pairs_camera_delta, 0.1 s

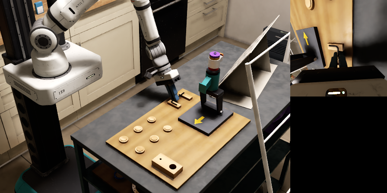R 129 6 1602, 38 90 21, -62 8 78, 7. Base. Camera 969, -2 -81 -58

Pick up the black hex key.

grip=-7
